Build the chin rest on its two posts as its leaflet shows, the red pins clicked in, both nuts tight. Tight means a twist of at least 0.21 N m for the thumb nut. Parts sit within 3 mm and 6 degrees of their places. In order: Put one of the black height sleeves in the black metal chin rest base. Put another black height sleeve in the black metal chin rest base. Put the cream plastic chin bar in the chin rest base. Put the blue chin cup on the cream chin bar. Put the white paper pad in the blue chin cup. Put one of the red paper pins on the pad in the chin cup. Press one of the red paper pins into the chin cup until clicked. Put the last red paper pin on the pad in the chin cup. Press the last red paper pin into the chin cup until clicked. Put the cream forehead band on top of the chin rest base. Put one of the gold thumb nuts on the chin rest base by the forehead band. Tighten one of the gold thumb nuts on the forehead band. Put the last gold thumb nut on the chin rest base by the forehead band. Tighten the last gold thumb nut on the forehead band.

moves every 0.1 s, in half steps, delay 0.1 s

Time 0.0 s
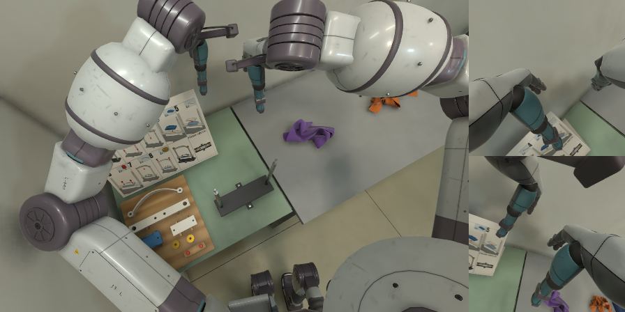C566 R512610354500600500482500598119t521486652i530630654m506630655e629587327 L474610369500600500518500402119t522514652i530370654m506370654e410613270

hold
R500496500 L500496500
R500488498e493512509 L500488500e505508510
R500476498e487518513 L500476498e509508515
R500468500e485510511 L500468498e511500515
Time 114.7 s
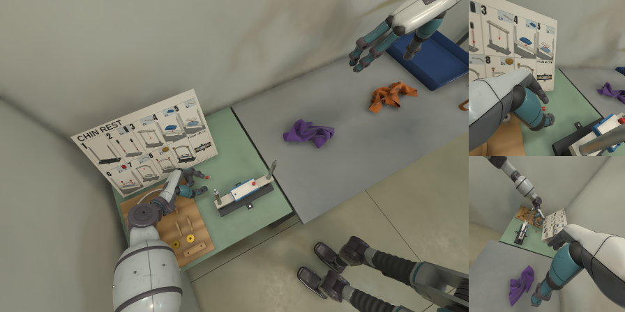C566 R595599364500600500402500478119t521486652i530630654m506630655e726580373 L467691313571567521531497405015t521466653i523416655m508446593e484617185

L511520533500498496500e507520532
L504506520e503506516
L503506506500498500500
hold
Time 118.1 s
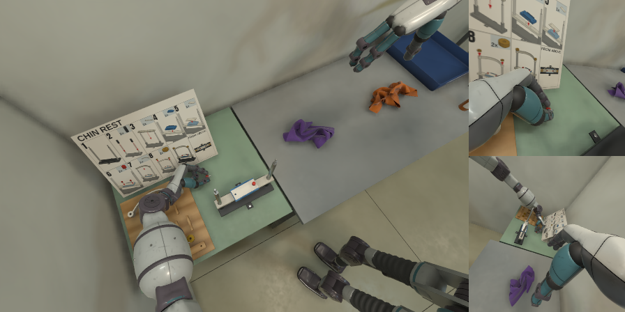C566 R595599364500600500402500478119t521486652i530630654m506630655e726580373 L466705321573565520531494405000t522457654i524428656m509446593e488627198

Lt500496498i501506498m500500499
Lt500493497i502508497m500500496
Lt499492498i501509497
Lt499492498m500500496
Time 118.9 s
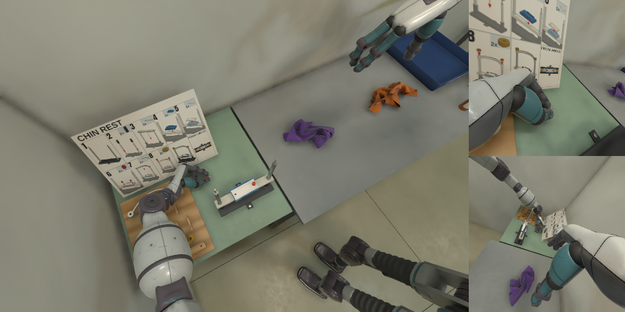C566 R595599364500600500402500478119t521486652i530630654m506630655e726580373 L466705321573565520531494405000t523455653i524431656m509445586e488627198

hold
Lm500500496
hold
Lm500499497
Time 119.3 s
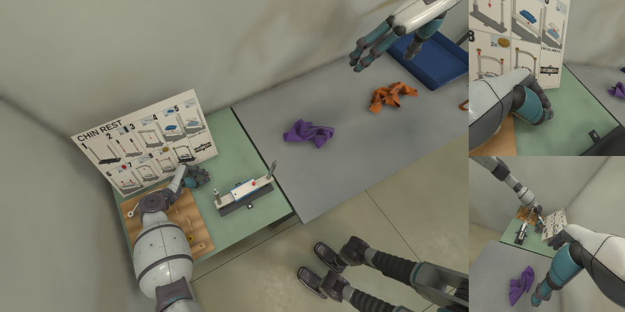C566 R595599364500600500402500478119t521486652i530630654m506630655e726580373 L466705321573565520531494405000t523455654i524431656m509445581e488627198

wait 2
L500502498
L500496498
L500490498
L500484500i501507498
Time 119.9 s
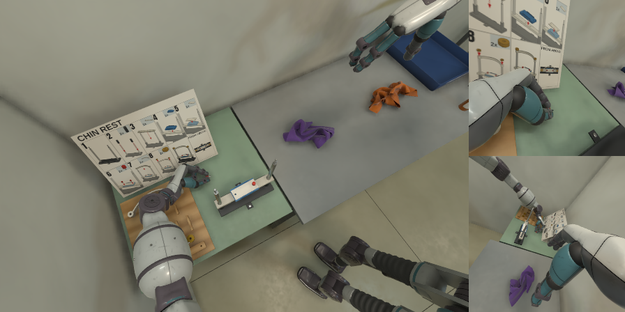C566 R595599364500600500402500478119t521486652i530630654m506630655e726580373 L466705321573565519531494405000t521455653i524431656m509444579e488626197

L500488500t501495499i501505499m500500501
Lt501496499m500501503
Li501505498m500501504
Lm500501504
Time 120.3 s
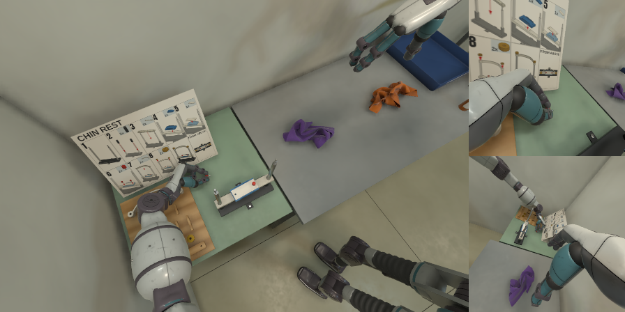C566 R595599364500600500402500478119t521486652i530630654m506630655e726580373 L466702321573565519531494405000t522456654i525430656m509445581e487625197

hold
hold
hold
L502480500
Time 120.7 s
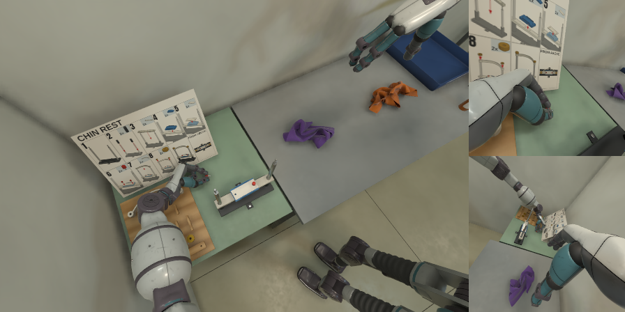C566 R595599364500600500402500478119t521486652i530630654m506630655e726580373 L466703321573565519531494405000t522456654i525431655m509446584e487625197

L500458496
L496442478498502504500
L494442456497504510500e481448439
L492444430498504518500e480440415
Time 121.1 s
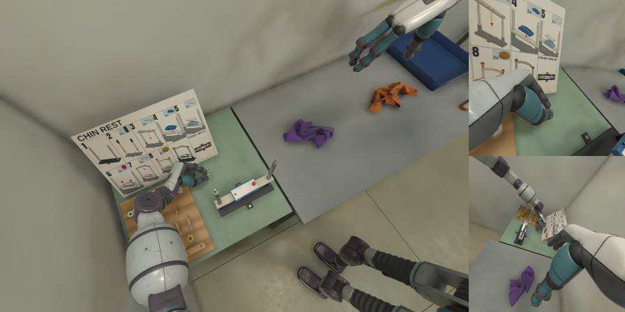C566 R595599365500600500402500478119t521486652i530630654m506630655e726580373 L465694318572567518530493405000t522456654i525431655m509446584e484618188

L490454411498506524500t501494499e487442401
L491460400496506526500t502493498i501506498e495442396
L495460402496506528500m500499499e501440396
L504462407495504531500t502492498i501507498m500499497e507438397
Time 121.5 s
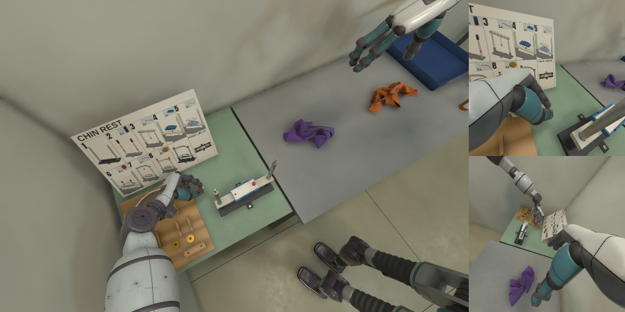C566 R595599364500600500402500478119t521486652i530630654m506630655e726580373 L463684298558580514528497404000t522455654i525430655m509446584e482605166

L516468412491502533500i501508498e511436403
L530470425489502535500t501492498m500500497e517438414
L539476436489500535500m500500497e518444426
L543482444489498535500e518450436
